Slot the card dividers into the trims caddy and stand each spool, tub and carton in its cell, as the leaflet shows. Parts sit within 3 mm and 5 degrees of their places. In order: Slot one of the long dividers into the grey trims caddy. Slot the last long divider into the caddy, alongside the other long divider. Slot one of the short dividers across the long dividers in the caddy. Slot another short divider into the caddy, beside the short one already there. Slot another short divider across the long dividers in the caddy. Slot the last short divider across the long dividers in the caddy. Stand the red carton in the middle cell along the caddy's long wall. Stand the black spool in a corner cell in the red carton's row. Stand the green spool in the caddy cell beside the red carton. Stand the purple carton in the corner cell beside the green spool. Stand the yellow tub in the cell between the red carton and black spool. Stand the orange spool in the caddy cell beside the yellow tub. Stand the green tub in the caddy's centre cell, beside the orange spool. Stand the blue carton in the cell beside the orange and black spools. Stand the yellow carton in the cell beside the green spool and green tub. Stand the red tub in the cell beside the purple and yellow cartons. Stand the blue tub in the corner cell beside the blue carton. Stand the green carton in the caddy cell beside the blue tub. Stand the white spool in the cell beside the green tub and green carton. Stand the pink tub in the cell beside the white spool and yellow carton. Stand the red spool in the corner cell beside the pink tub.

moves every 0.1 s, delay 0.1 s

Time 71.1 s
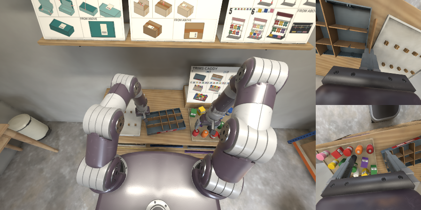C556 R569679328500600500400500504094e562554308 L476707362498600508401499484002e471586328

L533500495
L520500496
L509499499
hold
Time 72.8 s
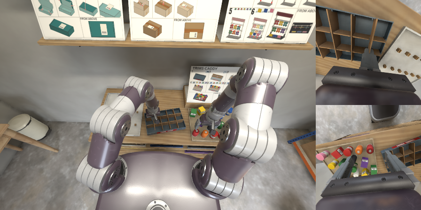C556 R569679328500600500400500504094e562554308 L488708361499600509402500482002e477588327

L498510499
L499510499501500500500
L500510499502500501500
L500510498
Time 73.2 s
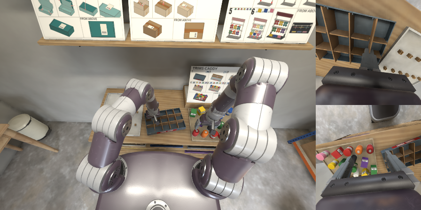C556 R569679328500600500400500504094e562554308 L488712361498599510402500481002e478592327

L499508497
L499505497500500499500
L499504498498500499500
L499504499497500499500
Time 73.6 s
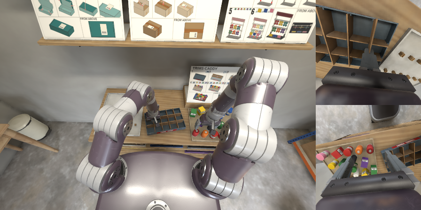C556 R569679328500600500400500504094e562554308 L488715361498600510402500481002e478594328

L499504499496500499500
L499503499496500499500
L499502499
L499501499499500500500
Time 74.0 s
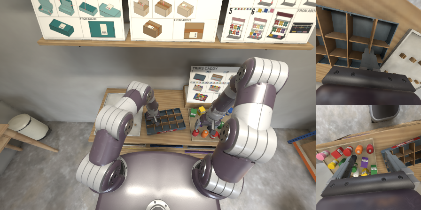C556 R569679327500600500400500504094e562554308 L488717361500600505402500481002e477596329

hold
hold
L499504499499500500500
L499510500498500500500
L499513500
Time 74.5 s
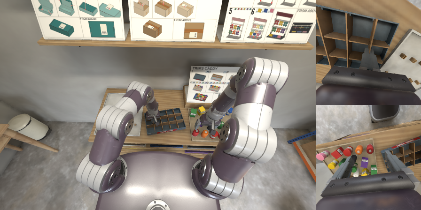C556 R569679328500600500400500504094e562554308 L488718361499600503402500481002e477599330

L499512500
L499508499
L499505499
hold
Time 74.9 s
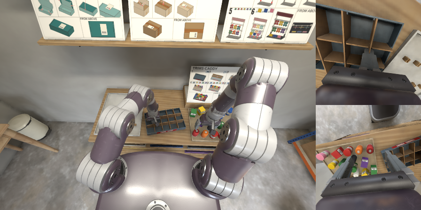C556 R569679328500600500400500504094e562554308 L488723361499600503402500481002e477603331

hold
hold
L499500499500500500524
hold
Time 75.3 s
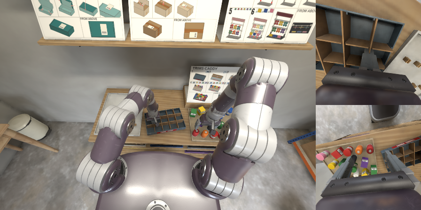C556 R569679328500600500400500504094e562554308 L488723361500600502402500481004e477603331

hold
L499499500501500500500
hold
hold
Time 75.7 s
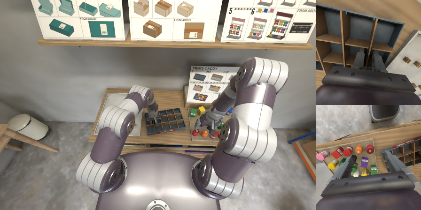C556 R569679328500600500400500504094e562554308 L488723361499600502402500481026e477603331

R504502499500499500460 L499495499
R510505500500498500500 L499489499
R520510501500497500500 L500481499
R529514502500495500500 L500475499
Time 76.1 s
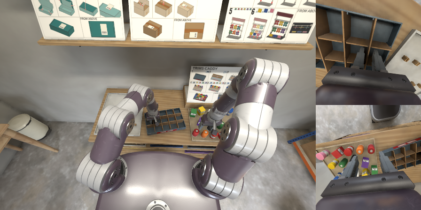C556 R574681328500600499400500501054e566557309 L488719361500600503402500481026e477599330

R537518503500493500500 L500472499
R543522503501491499500 L500473499
R547524504501491499500 L500479499
R547523504501491499500 L499485499
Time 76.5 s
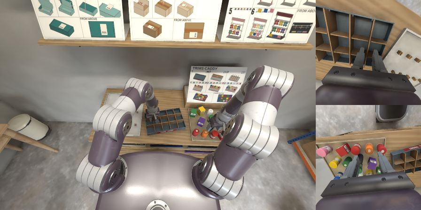C556 R591691330499600500401499489054e579566311 L488709361500600503402500481026e476590329

R547523504500491499500
R546523503500491499500
R541520503501493498500
R534516502501494498500 L499499500
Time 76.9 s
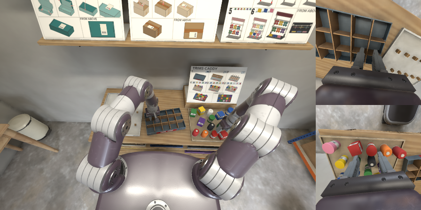C556 R609700331499600499403499478054e591578311 L488707361499600502402500481026e476588328

R524511502501495499500
R515507501500497499500
R507503500
hold
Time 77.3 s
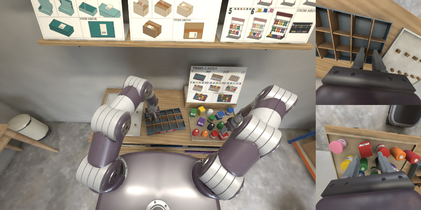C556 R617704332500600499404499473054e595583310 L487707361499600502402500481026e476588328

hold
hold
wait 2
R498498499
hold
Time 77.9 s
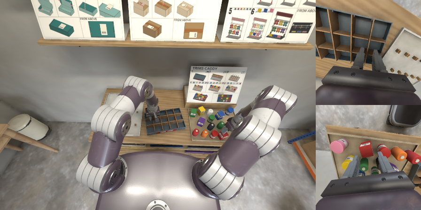C556 R617704332500600500404500473054e595583310 L488707361499600502402500481026e476588328

hold
hold
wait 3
R501504499500499500500
R502509499500498500500
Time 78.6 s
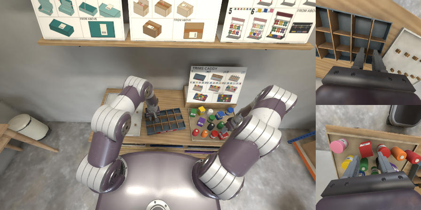C556 R617704332500600500404500473054e596584311 L488707361499600502402500481026e476588328

R504514500501497500500
R505518500501496500500
R503520499
R501519499
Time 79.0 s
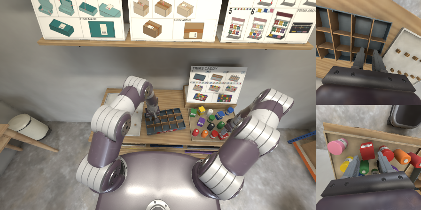C556 R619712332499600500405499468054e598591311 L488707361499600502402500481026e476588328

R499515499
R499511499
R499506499
hold
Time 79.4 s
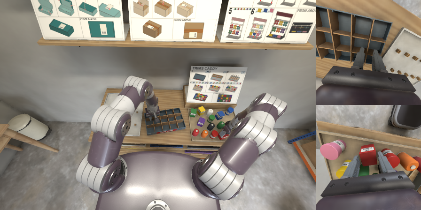C556 R619718332500600500405500468054e598596312 L488707361499600502402500481026e476588328

hold
R499498499500500499478
hold
hold
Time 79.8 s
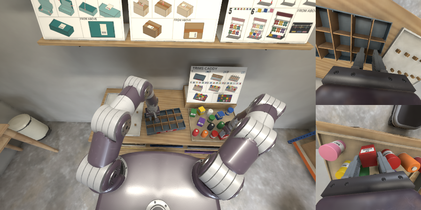C556 R619718332500600500405500468043e598596312 L488707361499600502402500481026e476588328

hold
hold
hold
R499493499 L494499497
R499485499 L488499495
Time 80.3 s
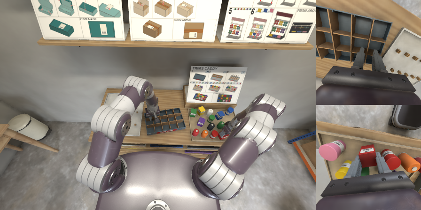C556 R619717332500600500405500468043e598595312 L487707361499600502402500481026e475588328

R499473499 L479499491
R498462499 L471499488
R498458499 L466499486
R497462499 L467499487
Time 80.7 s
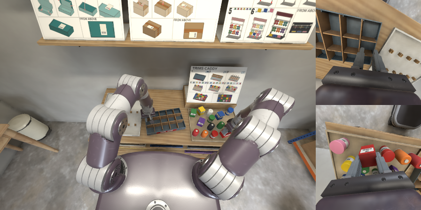C556 R619704332501600501405501468043e596583310 L476707357500600502402500482026e469585328

R492473502 L475499490
R484483506 L484500493
R472492511500501501500 L492499497
R462497515
